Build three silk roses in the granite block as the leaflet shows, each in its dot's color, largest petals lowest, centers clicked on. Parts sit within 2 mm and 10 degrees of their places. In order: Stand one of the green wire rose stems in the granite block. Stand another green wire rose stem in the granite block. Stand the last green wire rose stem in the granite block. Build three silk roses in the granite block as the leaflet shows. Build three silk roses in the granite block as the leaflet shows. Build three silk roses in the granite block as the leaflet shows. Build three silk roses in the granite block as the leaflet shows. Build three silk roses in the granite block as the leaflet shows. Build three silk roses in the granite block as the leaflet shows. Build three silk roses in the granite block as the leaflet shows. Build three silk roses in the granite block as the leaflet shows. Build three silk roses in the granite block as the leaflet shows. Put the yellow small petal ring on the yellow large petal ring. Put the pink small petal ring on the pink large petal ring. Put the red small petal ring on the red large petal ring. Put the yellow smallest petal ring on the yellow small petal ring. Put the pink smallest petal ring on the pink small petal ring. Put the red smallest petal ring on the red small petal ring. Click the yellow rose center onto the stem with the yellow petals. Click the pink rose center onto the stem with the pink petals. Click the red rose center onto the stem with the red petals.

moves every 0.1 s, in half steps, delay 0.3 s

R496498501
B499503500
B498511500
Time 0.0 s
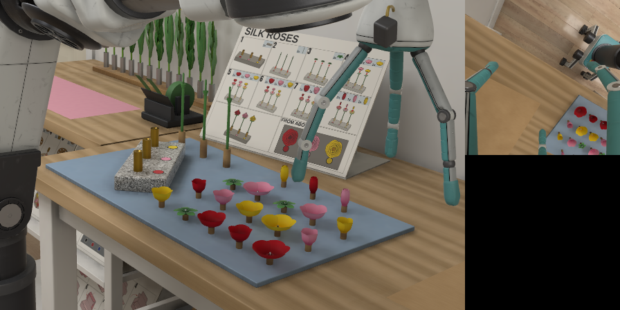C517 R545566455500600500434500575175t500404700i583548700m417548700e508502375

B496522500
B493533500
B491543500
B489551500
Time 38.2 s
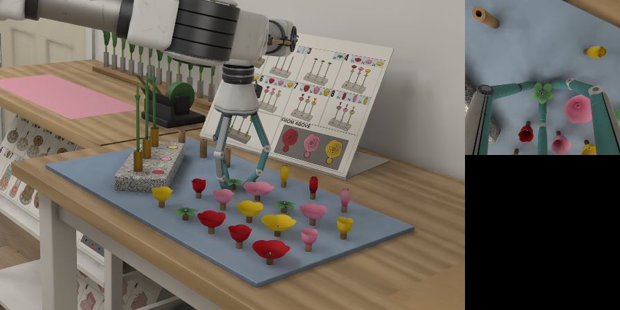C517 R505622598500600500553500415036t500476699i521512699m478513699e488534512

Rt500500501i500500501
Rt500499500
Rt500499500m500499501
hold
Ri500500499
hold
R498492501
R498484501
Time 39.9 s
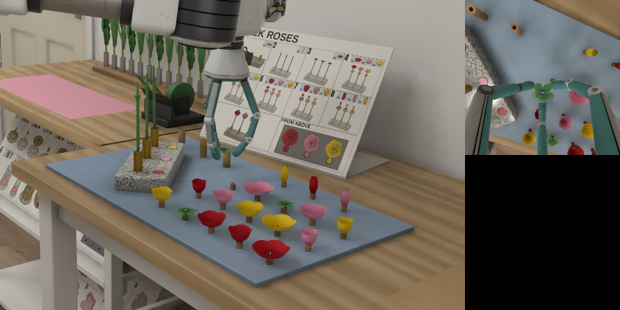C517 R499605602501600500553500415034t500476700i520512699m479512700e489528513

R428400543
R425404548
R420410554
R416422559
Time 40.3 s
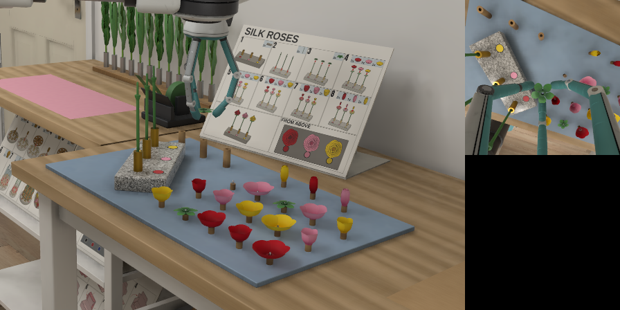C517 R489589608501600500553500415034t500476700i520512699m479512700e489520519

R411434565
R411452571
R416476574
R429494570
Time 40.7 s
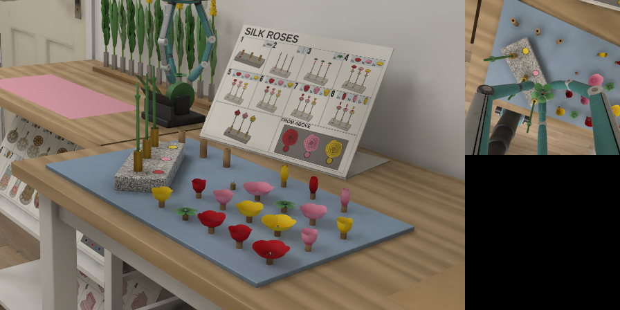C517 R475573618500600500553500415034t500476700i520512699m479512700e487513529

R449504558
R468506539
hold
hold
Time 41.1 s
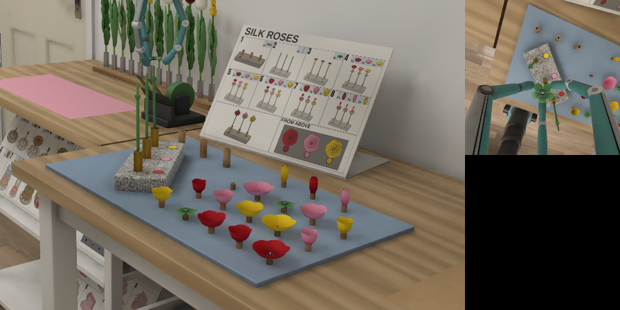C517 R462569630500600500553499415034t500476700i520512699m479512700e482510544

hold
hold
R502498512
R505498524
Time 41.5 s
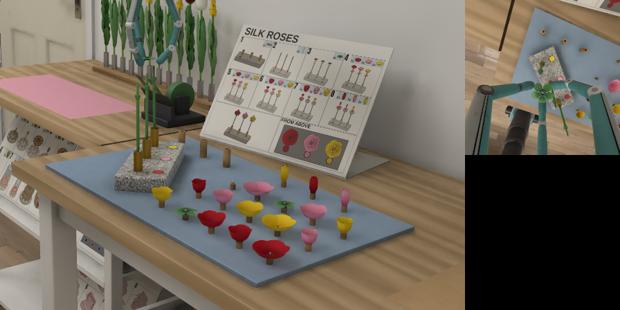C517 R459569634500600500553500415034t500476700i520512699m479512700e479510548

R509500535
R509502537
R505508530
R502512520
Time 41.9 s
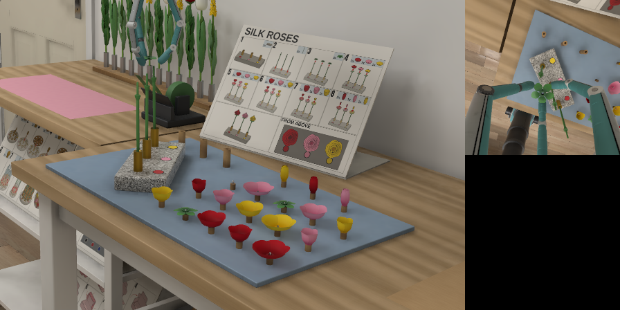C517 R460569635500600500553500415034t500476700i520512699m479512700e479510550

R501516510
R499516504
R498516501
R496516499
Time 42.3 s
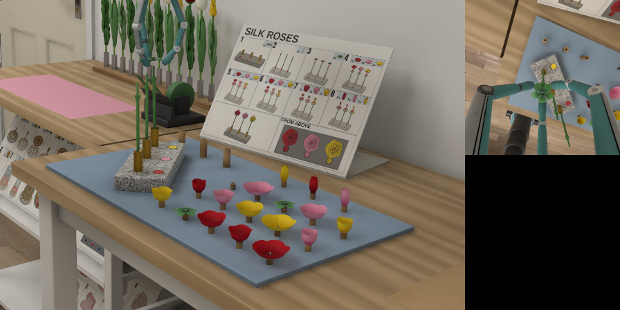C517 R461571641500600500553500415034t500476700i520512699m479512700e477511554

R496516499
R496516501
R498510501
hold
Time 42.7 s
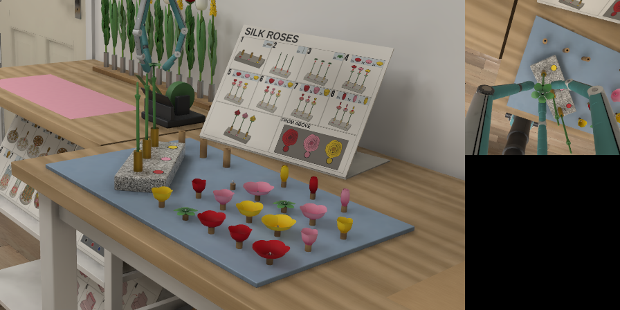C517 R462574641500600500553500415034t500476700i520512699m479512700e477512554

hold
hold
R496508499
R496516499
R496522499
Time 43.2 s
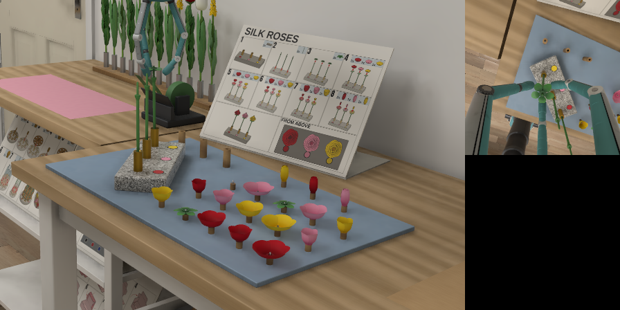C517 R462576641500600500553500415034t500476700i520512699m479512700e477513554

R497520499t500498500i503502500m498502500
R497514499t500492500i507504500m493504500
Rt500493500
hold
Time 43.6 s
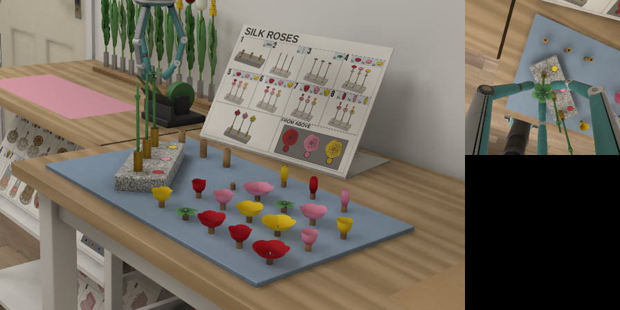C517 R462579641500600500553500415034t500476700i520512699m479512700e477515554

R496498501
hold
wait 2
R497480499
R497462499
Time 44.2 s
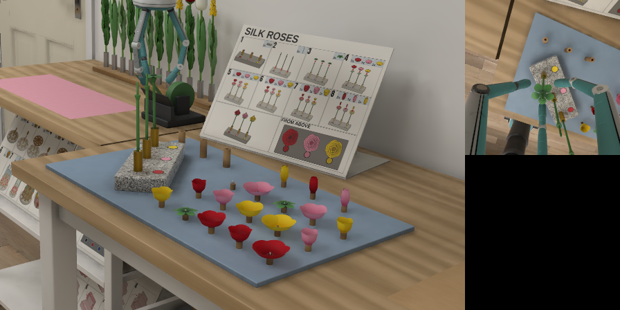C517 R462581641500600500553500415050t500469700i527516699m473516700e477516554

R498440494
R500428485
R505426456500502500500
R513438427500504500500
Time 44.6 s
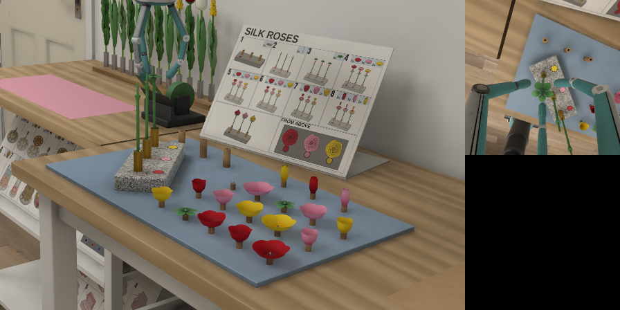C517 R462577641500600500553500415050t500469700i527516699m472516700e477514554

R523460399500506500500
R527486385498510501500
R530510380498512501500
R528528380498514501500
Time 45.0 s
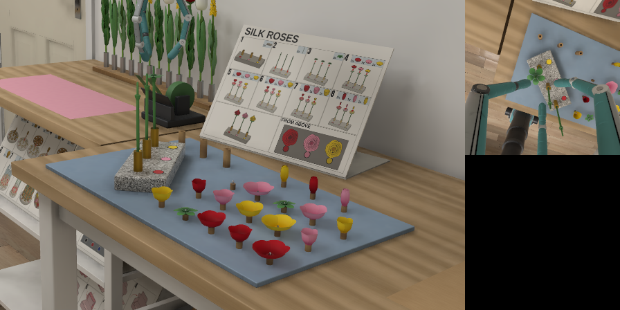C517 R463566633501600500552500415050t500469700i527516699m472516700e479509548

R527540383498514501500e529524382
R528548387498516501500e522524380
R527554389498516501500
R526560394498516501500
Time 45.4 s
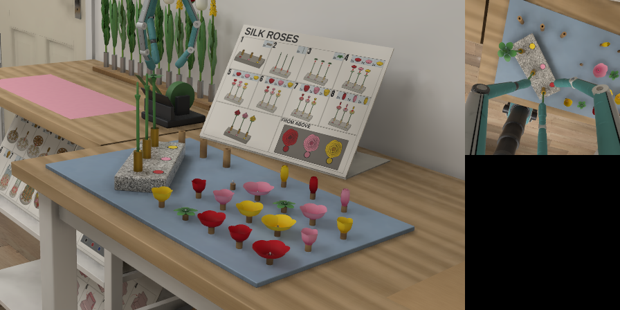C517 R469568612500600501546500411050t500469700i527516699m472516700e487511529

R526566396498516501500
R525568398498516501500
R525572398500514500500
R526574400500514500500
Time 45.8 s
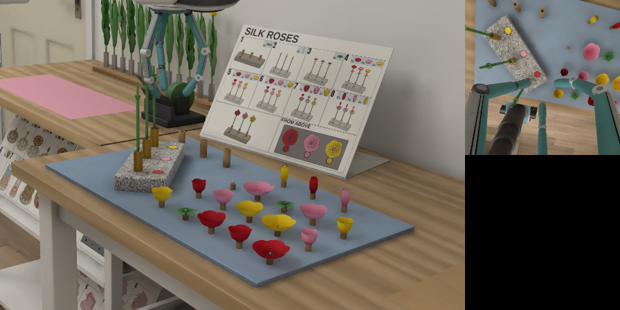C517 R474578593500600500537500407050t500469700i527516699m472516700e490515509

R524576402500514500500
R525578406498512501500
R523578411
R521574418500504500500
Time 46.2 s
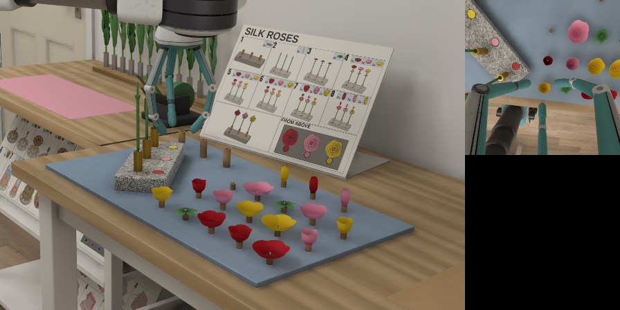C517 R479591576500600500529500404050t500469700i527516699m472516700e488521490

R516560436
R509544455
R503524476
R501510489
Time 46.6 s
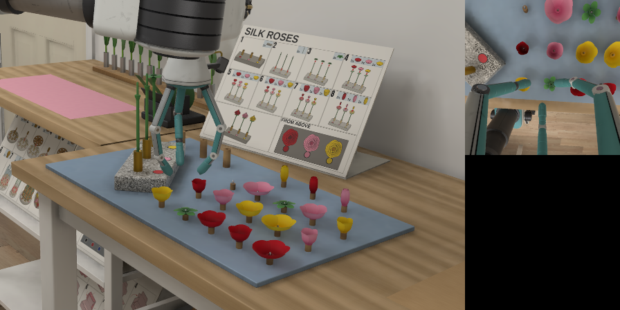C517 R483604561500600500525500403050t500469700i527516699m472516700e484525474

hold
hold
hold
R496508501
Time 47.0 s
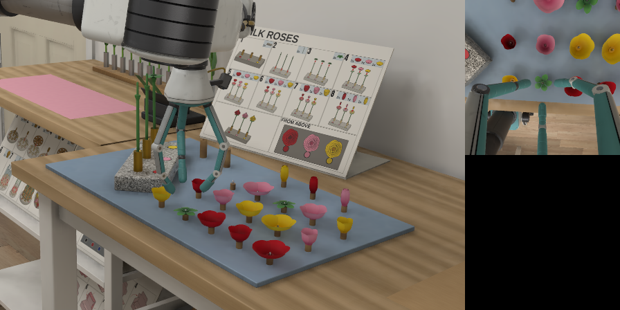C517 R485609557500600500524500403050t500469700i527516699m472516700e482526468

R496518501
R498534501
R498542501
R498548501
R498548501e501508502
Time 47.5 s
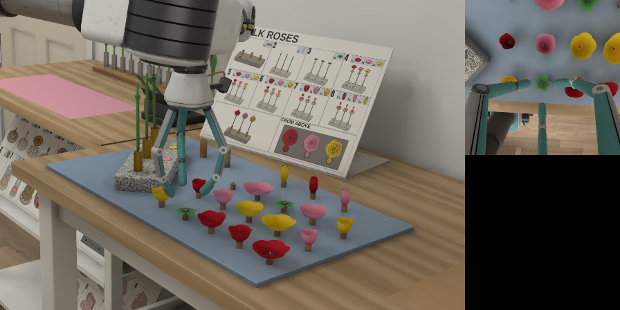C517 R484611557500600500524500403050t500469700i527516699m472516700e482527469

R498540501
R498530501
R496516501
hold
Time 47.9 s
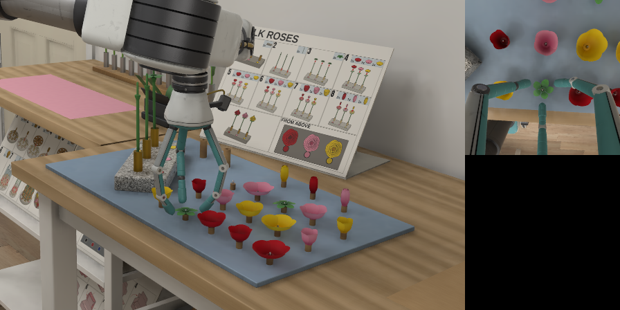C517 R485619557500600500524500403050t500469700i527516699m472516700e482529470

hold
Rt500503500i498499500m503498500
Rt500505500i496498500m505497500
Rt500505500m505497500
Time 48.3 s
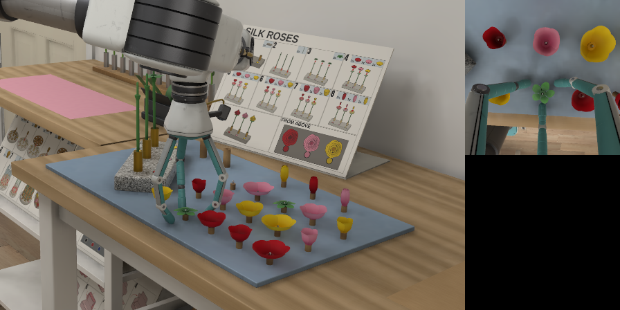C517 R485623557500600500524500403050t500469700i527516699m472516700e482530470

Rt500505500i496498500m505498500
Rt500502500i499499500m503499499
Rt500502500i498499500m503499499
Rm500499500
Rt500502500m501499500
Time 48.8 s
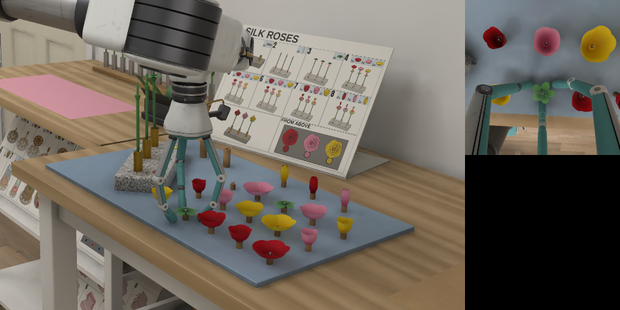C517 R485623557500600500524500403039t500475700i523513699m478512700e482530470

Rt500501500i499499500m499500500
Rt500499500
Rt500499500
hold
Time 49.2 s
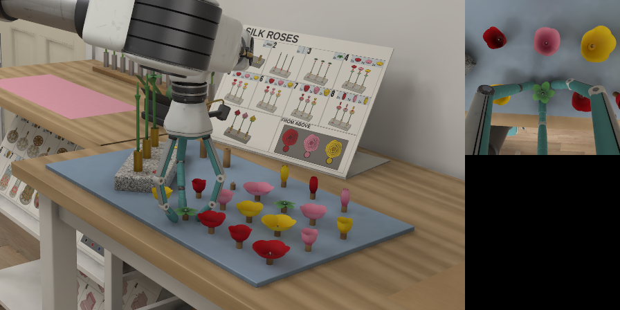C517 R485623557500600500524500403034t500477700i521512699m480511699e482530470

hold
R498488501
R498476501
R496454508
R493436517
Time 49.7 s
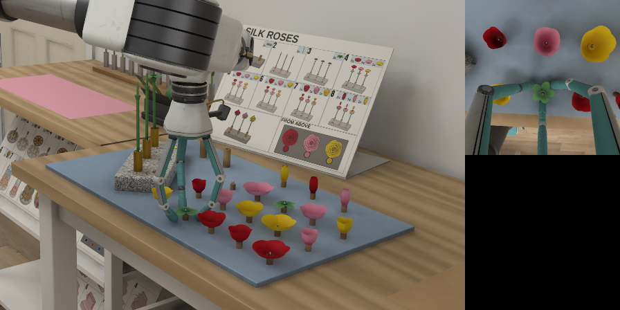C517 R485622557500600500524500403034t500476700i520512699m479512699e482530470

R488414535
R482398550498498501500
R478388563498494501500
R473388569498492501500
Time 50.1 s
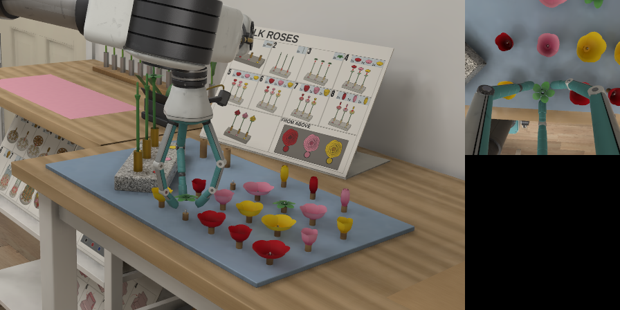C517 R484615558500600500524500403034t500476700i521512699m479512699e482528470

R470392572500492500500
R465394576500492500500e519462576
R462398579500490500500
R457402584500490500500
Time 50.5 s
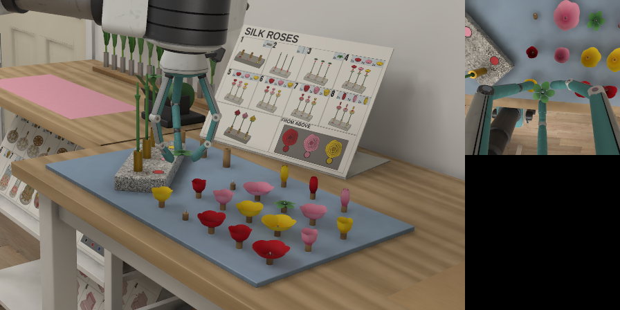C517 R481597569500600500527500404034t500476700i521512699m479512699e486524479

R449410587500490500500
R442418591499490498500
R435432593499490498500
R428448598500492500500
